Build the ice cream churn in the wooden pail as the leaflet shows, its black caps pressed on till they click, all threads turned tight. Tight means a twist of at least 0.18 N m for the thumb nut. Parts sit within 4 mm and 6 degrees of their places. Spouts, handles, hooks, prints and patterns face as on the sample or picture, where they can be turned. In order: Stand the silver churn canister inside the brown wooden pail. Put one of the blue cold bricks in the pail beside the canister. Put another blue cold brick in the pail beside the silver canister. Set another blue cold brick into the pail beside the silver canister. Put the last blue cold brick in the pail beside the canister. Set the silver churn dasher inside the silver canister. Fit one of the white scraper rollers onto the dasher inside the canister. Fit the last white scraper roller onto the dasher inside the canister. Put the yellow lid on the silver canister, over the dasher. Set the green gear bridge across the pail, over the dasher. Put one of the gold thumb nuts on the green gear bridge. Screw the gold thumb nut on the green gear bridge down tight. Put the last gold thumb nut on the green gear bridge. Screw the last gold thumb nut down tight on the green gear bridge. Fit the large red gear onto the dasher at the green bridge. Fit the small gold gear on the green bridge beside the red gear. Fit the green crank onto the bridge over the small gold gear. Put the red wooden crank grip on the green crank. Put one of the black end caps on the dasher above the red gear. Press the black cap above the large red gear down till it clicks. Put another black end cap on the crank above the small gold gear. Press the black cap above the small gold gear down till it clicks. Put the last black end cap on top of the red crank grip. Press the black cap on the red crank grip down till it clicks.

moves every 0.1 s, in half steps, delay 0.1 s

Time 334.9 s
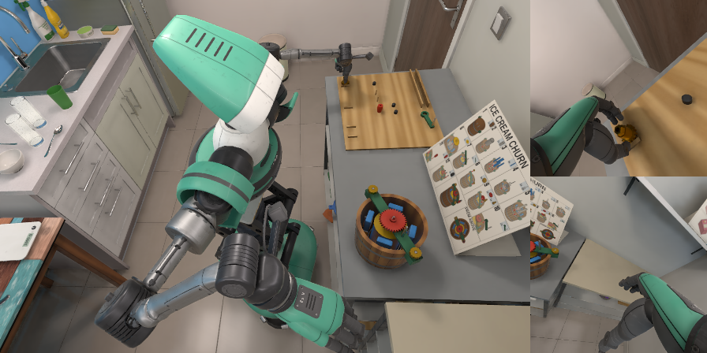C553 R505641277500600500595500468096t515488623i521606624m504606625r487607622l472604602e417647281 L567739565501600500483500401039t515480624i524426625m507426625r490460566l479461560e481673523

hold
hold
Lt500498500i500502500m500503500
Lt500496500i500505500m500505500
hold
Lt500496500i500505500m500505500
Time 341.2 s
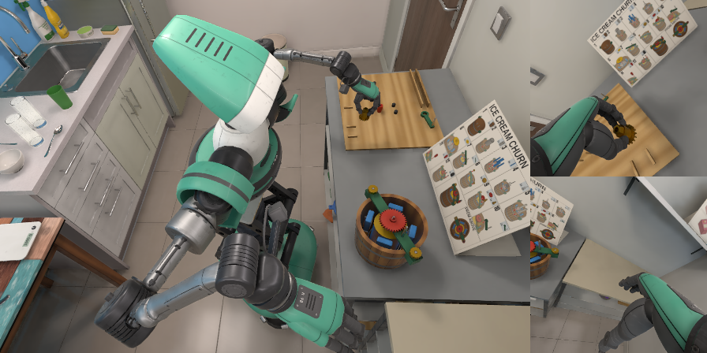C553 R505641277500600500595500468096t515488623i521606624m504606625r487607622l472604602e417647281 L570707468501600500402501522015t516470624i524440625m506441625r490457556l478458551e477670524

L499482418500540500500
L499482418499540499500
L501484422499536499500e561488495
L501488450499524499500
L500494480
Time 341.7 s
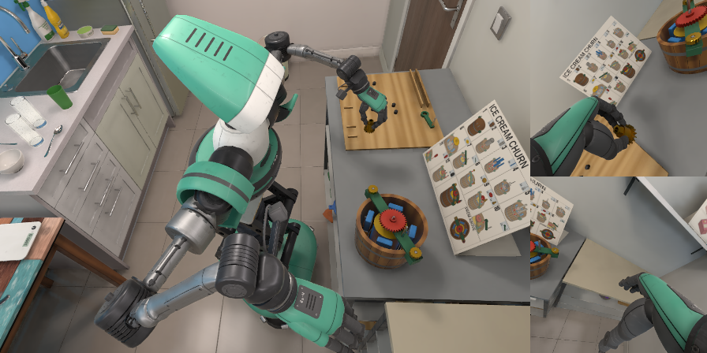C553 R505641277500600500595500468096t515488623i521606624m504606625r487607622l472604602e417647281 L570703447501600499415502553015t516470624i524440625m506441625r490457556l478458551e492665524

hold
hold
hold
L501492467500514500500
L502486435500530500500
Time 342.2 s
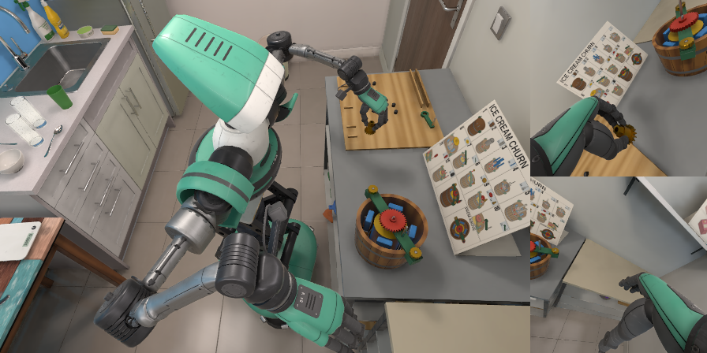C553 R505641277500600500595500468096t515488623i521606624m504606625r487607622l472604602e417647281 L570702446502600499416502554015t516470624i524440625m506441625r490457556l478458551e494665524

L502482415501540501500
L502482415500540500500
L500480417500540500500
L499480418499540499500
L499482418500540500500
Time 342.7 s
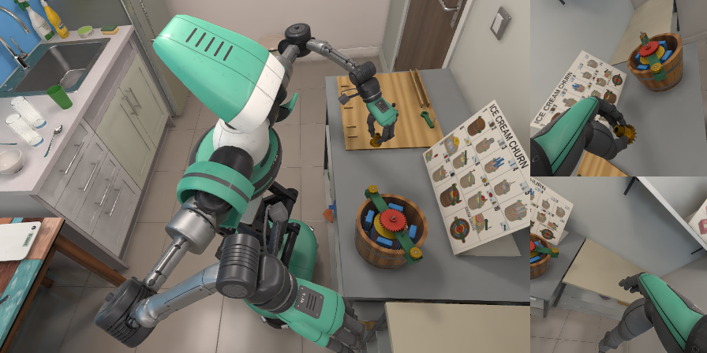C553 R506642277500600500595500468096t515488623i521606624m504606625r487607622l472604602e417647281 L571698426501600499439501579015t516470624i524440625m506441625r490457556l478458551e512657519

L500482417500540500500
L500482417500540500500
L500482417497540500500e564468443
Re503506497 L500482417497538500500e559466440
L499480418499538499500
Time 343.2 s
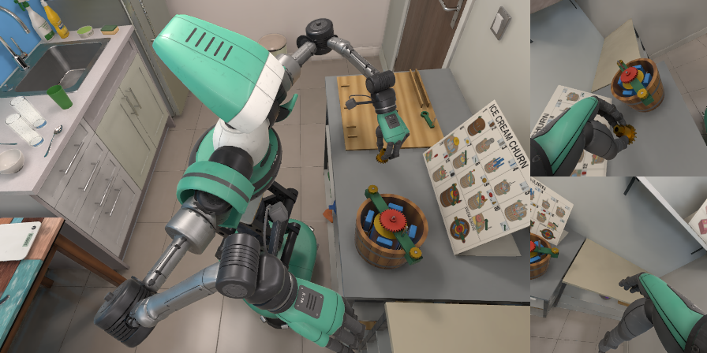C553 R506642277500600500595500468096t515488623i521606624m504606625r487607622l472604602e417647281 L571694405501600499469502595015t516470624i524440625m506441625r490457556l478458551e530650507

L499482418500540500500
L500482417500540500500
L500482417500540500500
L499482418499540499500
L499482418497540500500e540494416
